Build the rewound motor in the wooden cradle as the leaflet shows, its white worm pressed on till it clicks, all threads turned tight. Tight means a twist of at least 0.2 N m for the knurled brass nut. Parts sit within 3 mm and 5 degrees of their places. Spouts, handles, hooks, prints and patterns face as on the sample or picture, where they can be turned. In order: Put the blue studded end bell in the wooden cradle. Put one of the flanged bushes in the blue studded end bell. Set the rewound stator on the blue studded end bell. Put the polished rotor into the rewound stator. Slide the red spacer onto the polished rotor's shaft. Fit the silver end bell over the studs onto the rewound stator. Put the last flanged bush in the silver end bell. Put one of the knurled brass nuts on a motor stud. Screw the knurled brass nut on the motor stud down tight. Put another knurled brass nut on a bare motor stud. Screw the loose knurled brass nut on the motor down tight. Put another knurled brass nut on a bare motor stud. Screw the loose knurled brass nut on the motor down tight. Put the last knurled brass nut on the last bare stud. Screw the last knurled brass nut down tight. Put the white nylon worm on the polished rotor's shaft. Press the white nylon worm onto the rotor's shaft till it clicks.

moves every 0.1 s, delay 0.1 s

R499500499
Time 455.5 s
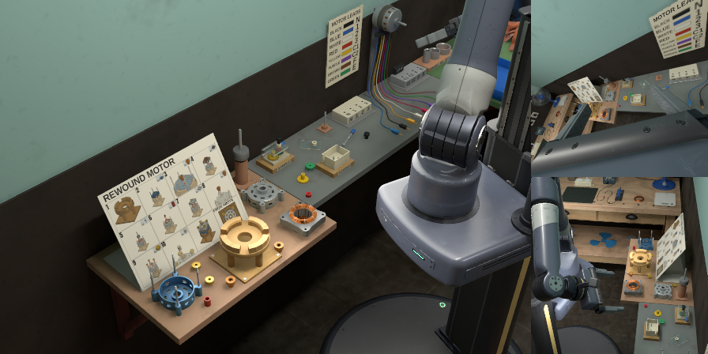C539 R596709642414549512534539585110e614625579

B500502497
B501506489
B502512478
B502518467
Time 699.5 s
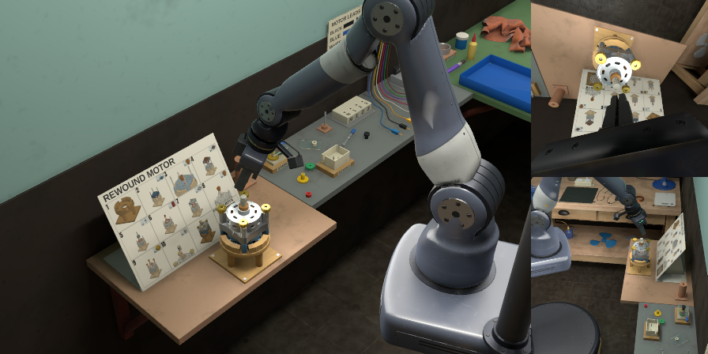C539 R490744551465593509474500404011e560626517

R518482482500500500540
R515489485500500500540
R509495491500500499540
R504499497500500500540
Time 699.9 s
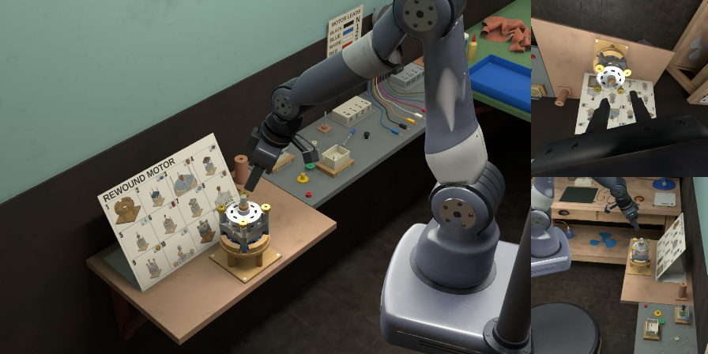C539 R497738544465593510474500404047e568622511

R501500500500500500533
R501500500
hold
hold
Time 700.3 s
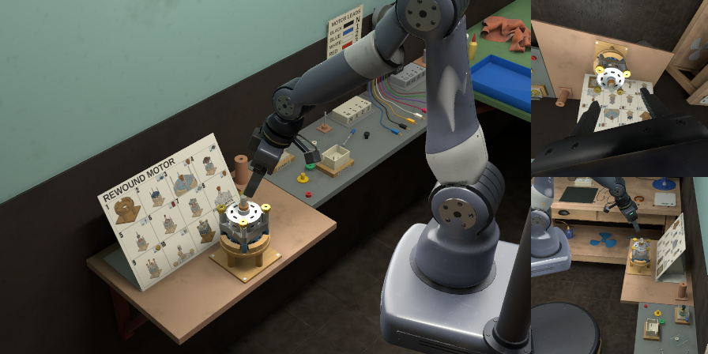C539 R497739544465593510474500404080e568622511

hold
hold
R500500501
hold
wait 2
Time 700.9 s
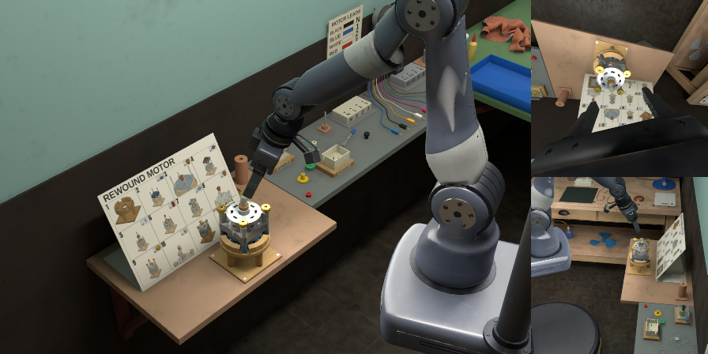C539 R497739544465593510474500404080e568622511

hold
hold
hold
hold
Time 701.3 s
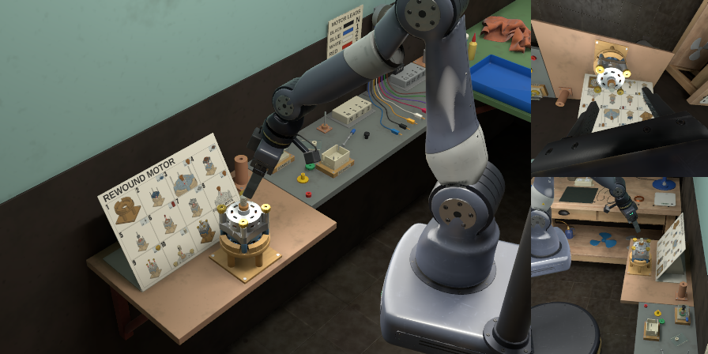C539 R497739544465593510474500404080e568622511

hold
hold
hold
hold
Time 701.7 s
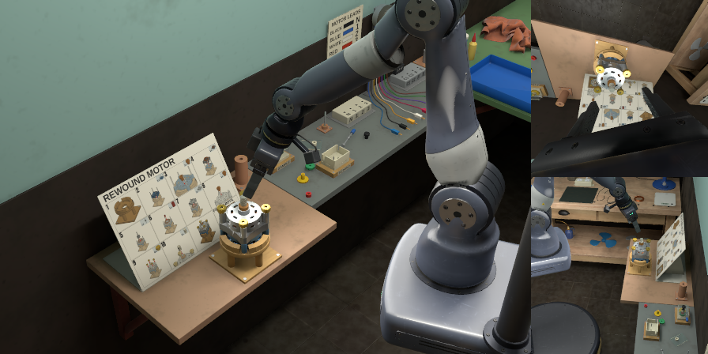C539 R497739544465593510474500404080e568622511

done
